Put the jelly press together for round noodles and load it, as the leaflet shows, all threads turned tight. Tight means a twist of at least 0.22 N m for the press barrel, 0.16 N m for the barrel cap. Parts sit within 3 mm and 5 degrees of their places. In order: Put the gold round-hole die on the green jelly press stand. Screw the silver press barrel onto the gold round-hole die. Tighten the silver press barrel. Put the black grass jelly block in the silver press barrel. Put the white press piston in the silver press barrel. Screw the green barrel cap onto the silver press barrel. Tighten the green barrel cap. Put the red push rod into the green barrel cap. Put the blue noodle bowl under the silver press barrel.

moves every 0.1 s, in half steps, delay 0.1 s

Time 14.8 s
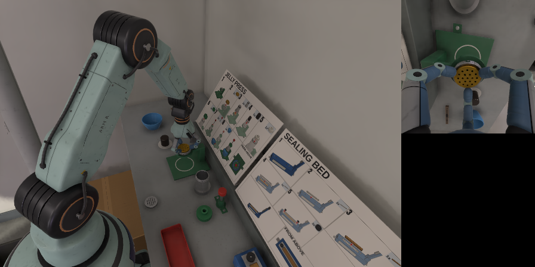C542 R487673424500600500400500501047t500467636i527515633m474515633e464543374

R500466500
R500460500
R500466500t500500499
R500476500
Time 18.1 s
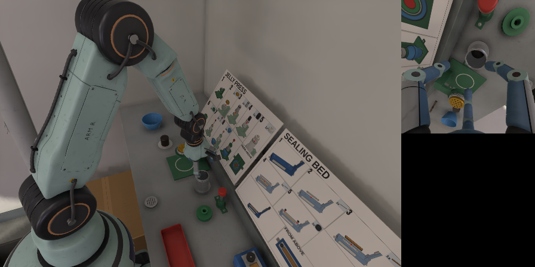C542 R505668396510599512408514463073t500453647i537522647m463522647e468532354

R511520485489502507500t500508499i494497499m506496499
R504512491t500502501i505503501m495503501
R501504498t500500501
hold
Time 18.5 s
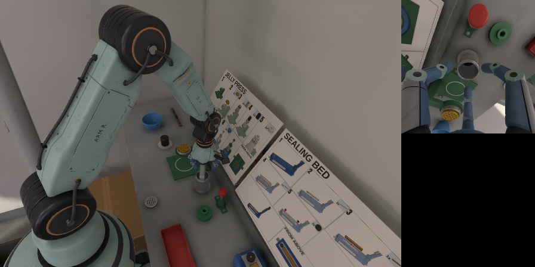C542 R508672391500600500408500461061t500459646i532519646m468518646e473537357

hold
R497516503
R493532506500498500500
R495544505500496502500
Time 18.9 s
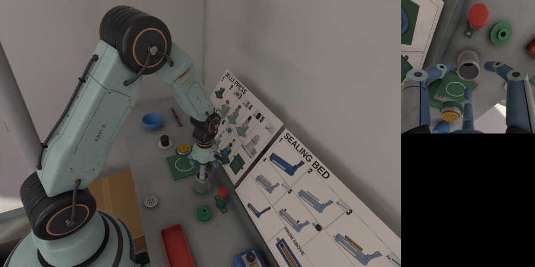C542 R508673392501600500408501461070t500457647i537521647m463521647e474538358

R499550502
R500540498
R500526498
R500512500
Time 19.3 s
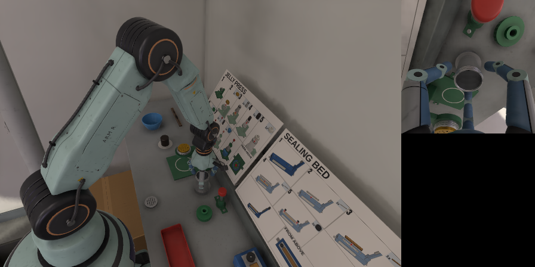C542 R507683392499600500408500460070t500457647i537521647m463521647e478544362

hold
hold
hold
Rt500512500i490494500m510494500
hold
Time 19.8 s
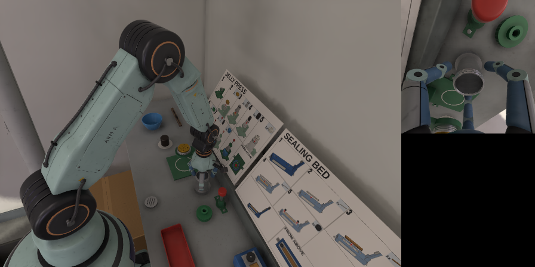C542 R507684392500600500408500460070t500457647i537521647m463521647e479545363

Rt500508500i493496500m507496500
Rt500507498i490495497m509495497
Rt500513495i483490493m518490493
Rt500516494i479488491m522487491
Rt500516494i479488491m522487491
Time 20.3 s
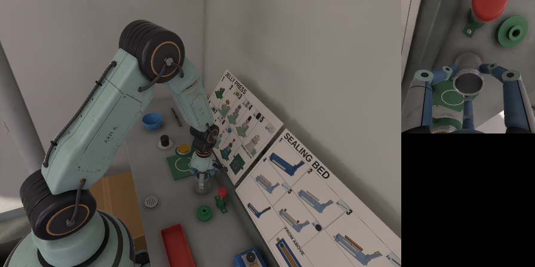C542 R507685392500600500408500460048t500470646i528516646m472516646e479545363

hold
Rm521488491
hold
R500490500t500515494m520488491
R500474500
R495454505500498500500t500515495i480489492
R489430515500494500500
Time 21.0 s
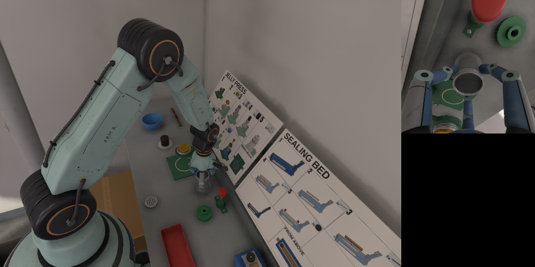C542 R507682392500600500408500460047t500470646i527516646m472516646e478543362

R482414527500486500500
R473406542500478500500
R465408556498472500500
R459412566498468500500
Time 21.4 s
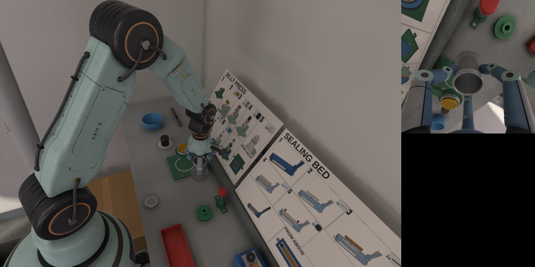C542 R504665398500600501413500451047t500469646i527515646m472516646e468534357

R456420569500466500500t500515495i481490492m520489492
R454424569500466502500
R458434564500470502500
R463442559500476500500
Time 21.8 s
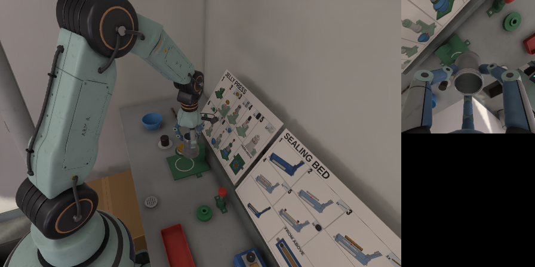C542 R494647413500600500428500431047t500469646i527516646m472516646e458529356

R471458547500482500500
R479476532500488502500t500514495i482490493m519489492
R488490519
R496500507
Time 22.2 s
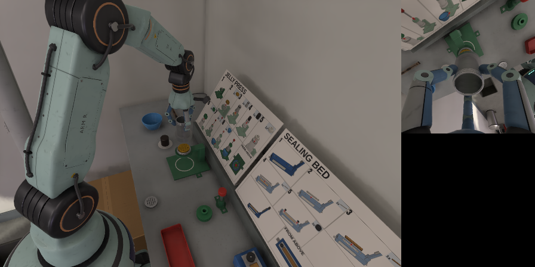C542 R487638423501600499439500421047t500469646i527516646m472516646e455528358

R500504502
R502504500
R500502500
hold
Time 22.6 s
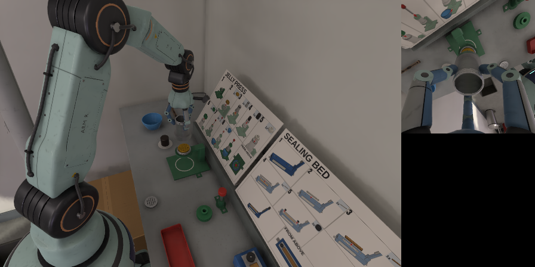C542 R487639424500600500439500421047t500469646i527516646m472516646e455529359

hold
hold
R500512500
R500528500
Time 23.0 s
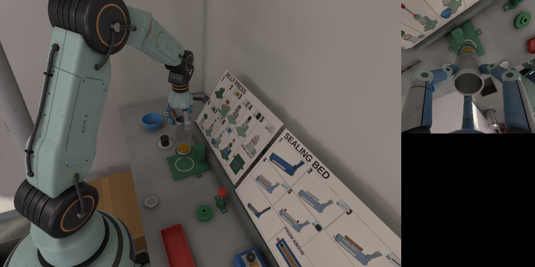C542 R487639424500600500439500421047t500469646i527516646m472516646e455529359

R500548500
R500560500
R502558500
R500550500
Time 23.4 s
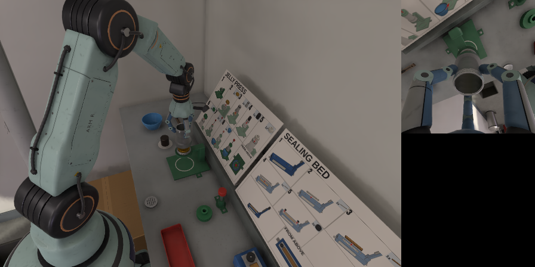C542 R487651425500600499439499421047t500469646i527516646m472516646e457532363

R500534498
R500518498i483489493
R500506500
hold
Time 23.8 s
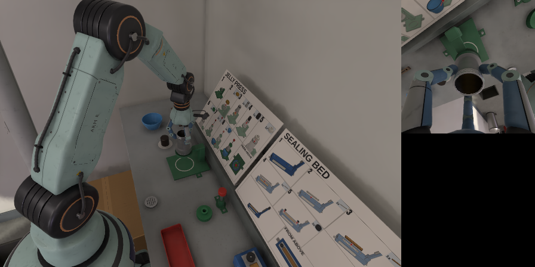C542 R487657424500600500439500421047t500470646i528516646m472516646e459536367

hold
R500502500500546500500t500511496i485491494m516491494
R500502500500592498500t500509497i488493495m513493495
R500502500500610498500t500507497i489494496m510493496
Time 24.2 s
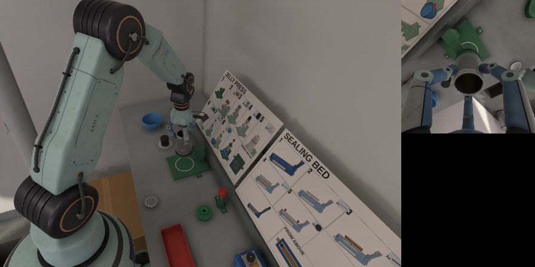C542 R487657424500600500422500437047t500469646i528515646m472517646e459536367

R500502500500610500500t500507498i489495497m509493497
R500500500500612500500
R500500502500610498500t500509497i486494495m511492496
R500502502500612498500t500510497
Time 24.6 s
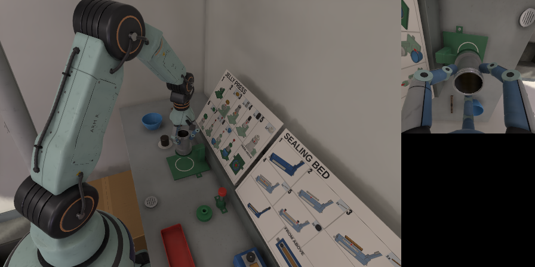C542 R487657424500600500401500516048t500469646i529515646m473516646e459535367

R500502502500610500500
R500500502500610500500i486495496m510492496
R500500502500610500500
R500502502500610500500
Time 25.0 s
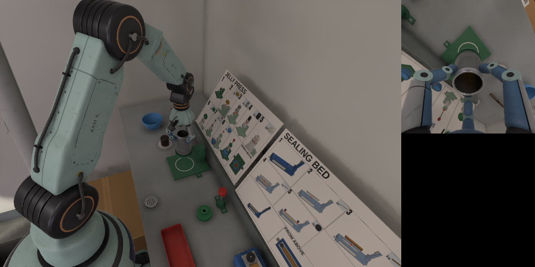C542 R487658424500600500445500584048t500468646i529515646m473516646e459536367

R500502502500610498500
R500500502500612498500
R500500502500612500500
R502502501500610500500
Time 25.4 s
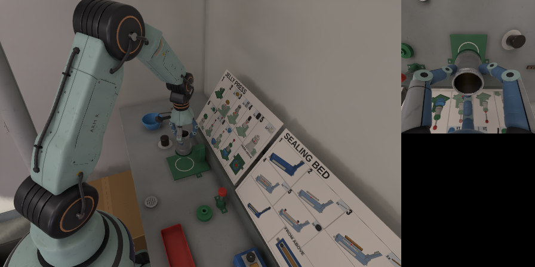C542 R487658424500600500526500597048t500468646i528515646m472515646e459536367

R502502501500610498500t500509497i488495496
R500500502500612498500
R500500500500610500500
R502502500500608500500t500511496
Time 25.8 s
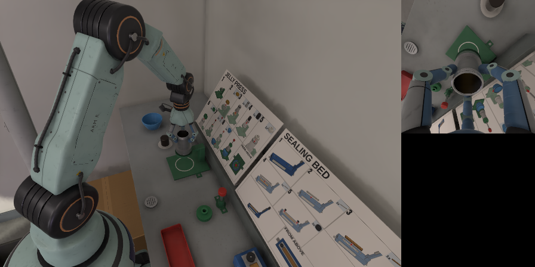C542 R487658424500600499589500545048t500468646i527515646m472515646e459536367

R500502500500610498500
R500500500500612498500i487494496m513493496
R500500500500612498500t500512496i486493495m514492495
R502500500500610498500m515491495
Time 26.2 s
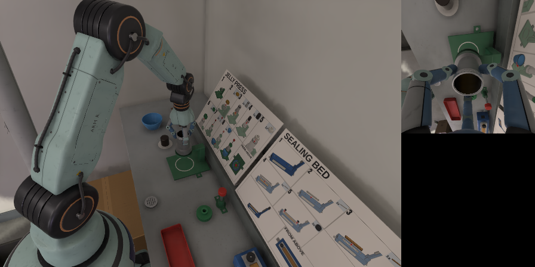C542 R487658424500600500593500464048t500468646i527515646m472516646e459536367

R500500500500610500500
R500500500500610500500
R500500500500612498500
R500500500500608498500
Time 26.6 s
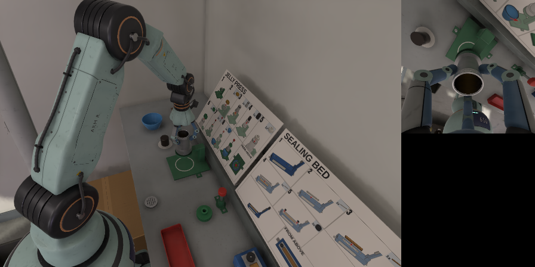C542 R487658424500600500536500407047t500469646i527515646m472516646e460536367

R500500502500602498500
R500500502500566500500
hold
Rt500510497i487492495m513490495
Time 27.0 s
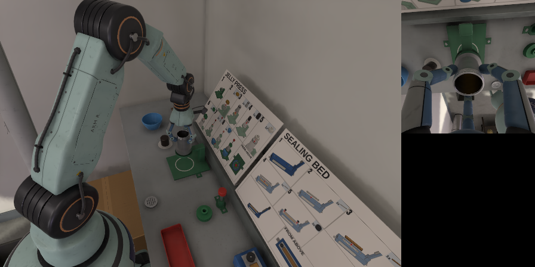C542 R487658424500600500477500403047t500469646i527516646m472516646e460536367

hold
R500502500t500508498i490494497m510493497
R500502500500498500500t500503499i496498499m504498499
R500502502500496500500t500499500i501501500m499501500
R500502502500496500500t500497500i503502500m497502500
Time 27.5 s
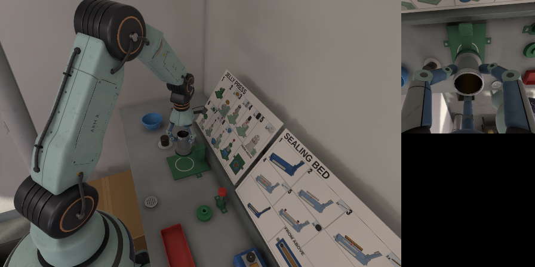C542 R487658424500600500478500402049t500468646i528516646m471516646e460536367

R500502500500488500500t500497500
R500502500500450500500
R500500500500412500500t500498500i501501500
R500500500500394500500t500498500i501501500m499501500
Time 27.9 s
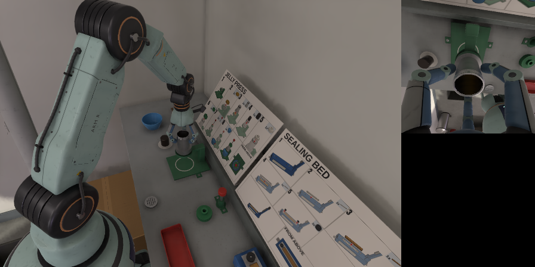C542 R487658425500600500504500400055t500465646i531518646m469518646e460536368

R500500498500390502500i501501500
R500500500500390502500t500498500
R500500500500390500500t500499501
R500500500500390500500i501500501
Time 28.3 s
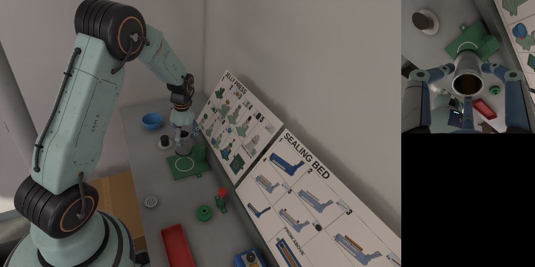C542 R487658425500600500577500436058t500463646i532518646m468519646e460536367

R500500500500390502500
R500500500500392502500
R500500500500390502500
R500500500500390502500
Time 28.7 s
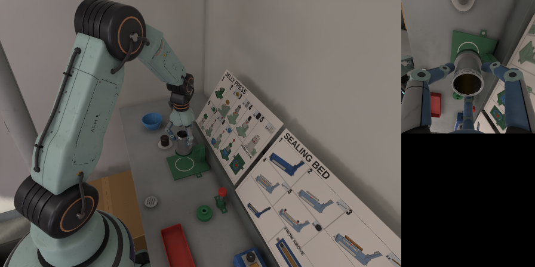C542 R487658424500600500599500515059t500463647i533519647m468519646e460536367

R500500500500392500500
R500500500500390500500
R500500500500390502500
R500500500500390502500
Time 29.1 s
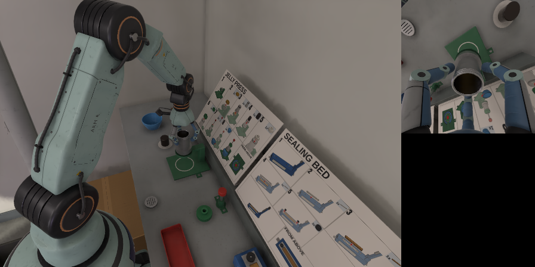C542 R487658424500600500556500583059t500463647i533519647m468519646e459536367

R500500500500390500500
R500500500500392500500
R500500500500390500500
R500500500500390500500
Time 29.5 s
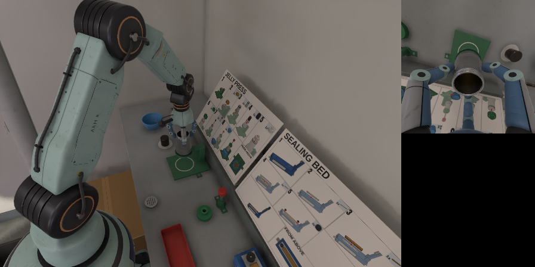C542 R487658424500600500475500597059t500463647i533519647m468519646e460536367

R500500500500392502500
R500500500500390502500
R500500500500390500500
R500500500500388500500
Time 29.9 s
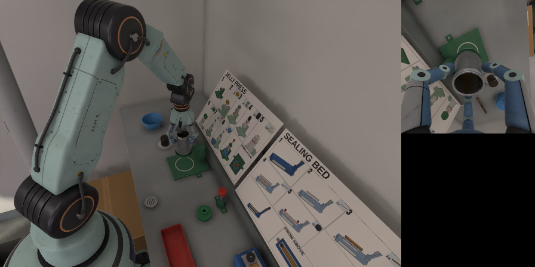C542 R487658424500600500412500547059t500463647i533519647m468519646e460536367

R500500500500392500500
R500500500500390500500
R500500500500390500500
R500500500500390502500
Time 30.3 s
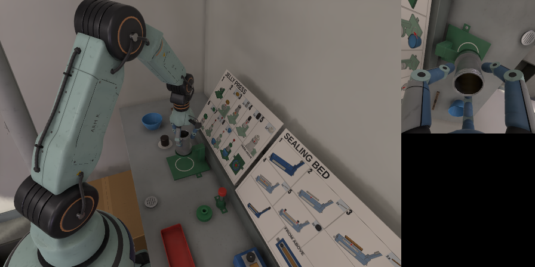C542 R487658424500600500406500466059t500463647i533519647m468519646e460536367

R500500500500398502500
R500500500500436500500
R500500500500476500500
hold
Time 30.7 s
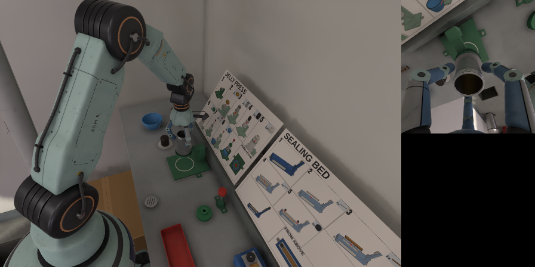C542 R487658424500600500442500419059t500463647i533519647m468519646e460536367

hold
R500500500500504500500t500505500i495497500m504498501
R500500500500506500500
Rt500505500m504498500
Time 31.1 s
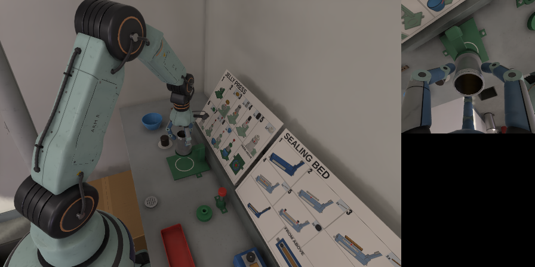C542 R487658424500600500441500419054t500465647i530517647m469518647e460536367

R500500500500512500500t500503499i495498499m504498499
R500500500500546500500t500506498i491495497m508495497
R500500500500582498500t500507498i490495497m509494497
R500500500500602498500t500506498i491496497m507495497
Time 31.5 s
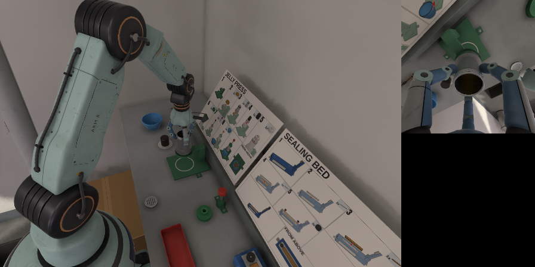C542 R487659424500600500423500436049t500468646i529515647m472517646e460536367

R500500500500608500500m506495498
R500500500500610500500i492497497
R500500500500612498500
R500500500500612498500i491497497
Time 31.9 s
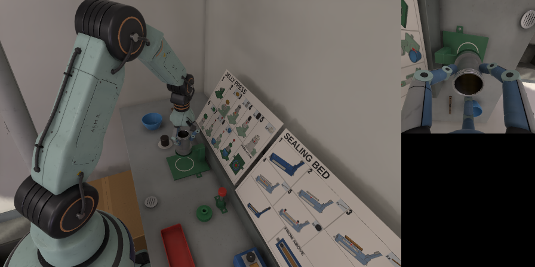C542 R487659424500600500401500512048t500468646i528515647m472517646e460536367

R500498500500614500500t500507498i490496497m507494498
R500498502500612500500i489496497m508494497
R500500502500612498500
R500500502500610498500
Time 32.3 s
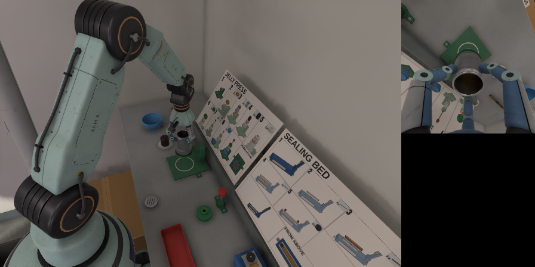C542 R487659424500600500444500583048t500468646i528515646m472516646e460536367

R500498502500612500500
R500498502500612500500
R500500500500610498500
R500500500500612498500
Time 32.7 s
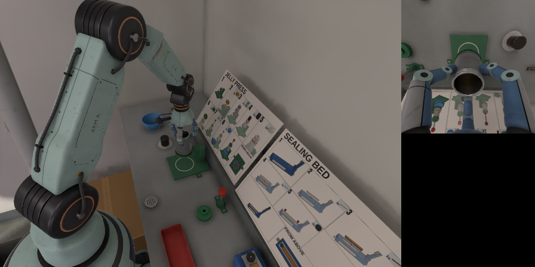C542 R487659424500600500525500597048t500468646i528515646m472516646e460536368

R500498502500610500500
R502500501500610500500
R502500500500612498500
R500498500500612498500
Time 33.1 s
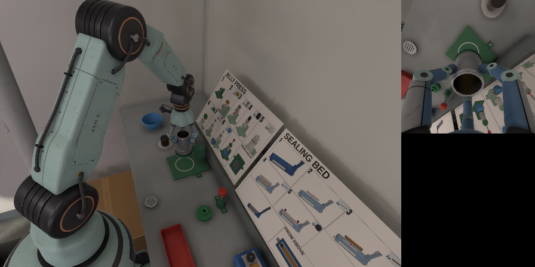C542 R487659424500600499588500547048t500468646i528515646m472516646e460536368

R500500500500612498500
R502500500500610498500
R500498500500612498500
R500500500500610500500
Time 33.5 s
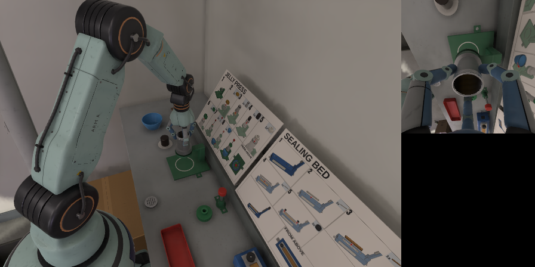C542 R487659424500600499593499464048t500468646i527515646m472516646e460536368

R500500500500612500500
R500498500500612498500
R500500500500610498500
R500500500500610498500
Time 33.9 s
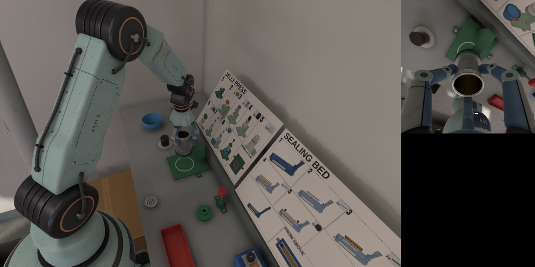C542 R487659424500600500536500407048t500468646i527515646m472516646e460536368

R500498500500604498500
R500498500500564500500
R500500500500522500500
hold
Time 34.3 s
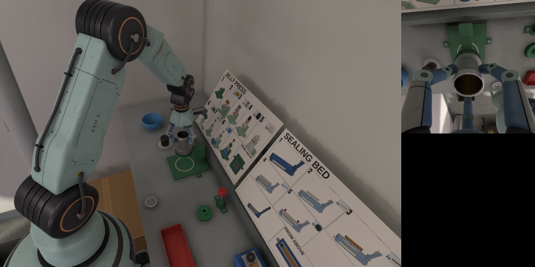C542 R487659424500600500476500403048t500468646i527516646m472516646e460536368

Ri491496497m508495498
Rt500505499i493497498m506496499
R500498500500498500500t500502500i498499500m502499500
R500498500500496500500t500499500i501500500m499500500
R500500500500496500500t500497500i503501500m498501500
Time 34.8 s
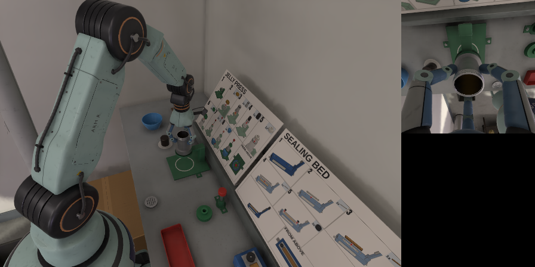C542 R487659424500600500477500403049t500468647i528516647m471517647e460536368

R500500500500488500500t500496500i503502500m497502500
R500500500500450500500
R500500500500412500500i502502500
R500500500500394502500t500499500
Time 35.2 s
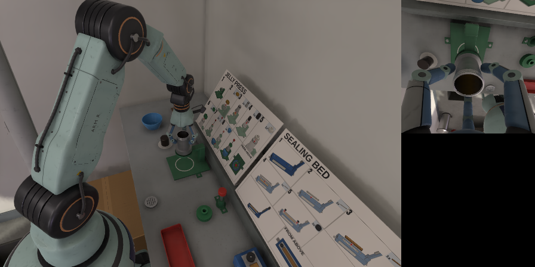C542 R487659424500600500504500400056t500464647i531518647m468518647e460536368

R500500500500390502500t500499500
R500500500500390500500
R500500500500390500500
R500500500500390502500
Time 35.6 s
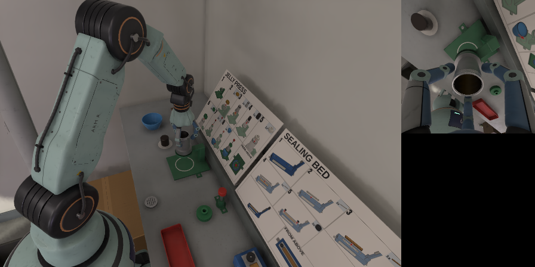C542 R487659424501600500576499435058t500463647i532519647m468518647e460536368

R500500500500388502500
R500500500500390500500
R500500500500390500500
R500500500500390502500
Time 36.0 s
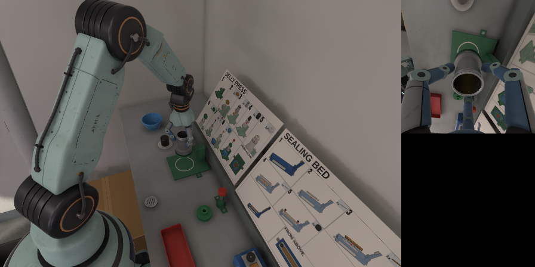C542 R487659424501600500599499514058t500463647i532519647m468518647e460536368

R500500500500392502500
R500500500500388500500
R500500500500388500500
R500500500499390502500
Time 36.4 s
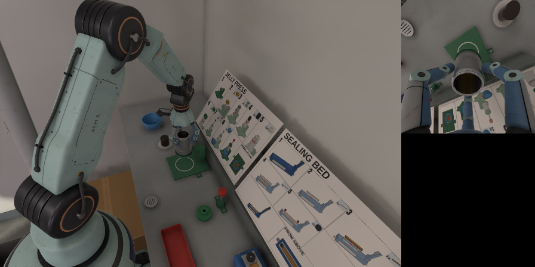C542 R487659424501600500556500583058t500463647i532519647m468518647e460536368

R500500500499390502500
R500500500500390500500
R500500500500390500500
R500500500500390502500
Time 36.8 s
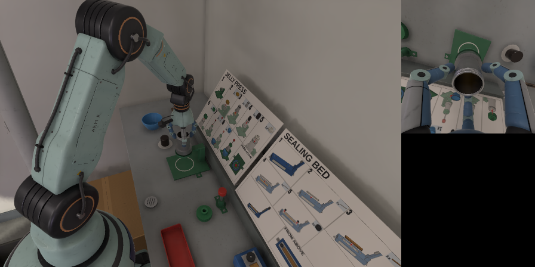C542 R487659424500600500476501597058t500463647i532519647m468518647e460536368

R500500500500392502500
R500500500500390500500
R500500500500390500500
R500500500500388502500
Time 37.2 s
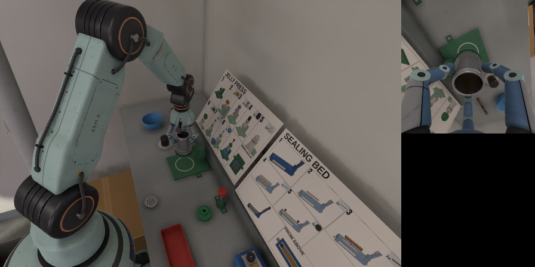C542 R487659424500600499412501547058t500463647i532519647m468518647e460536368

R500500500500392502500
R500500500500392500500
R500500500500390500500
R500500500500390502500
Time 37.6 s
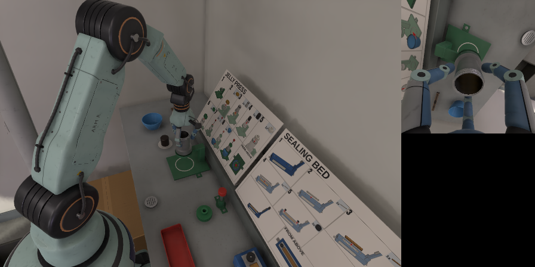C542 R487659424500600499406500466058t500463647i532519647m468518647e460536368

R500500500500398502500
R500500500500436500500
hold
hold
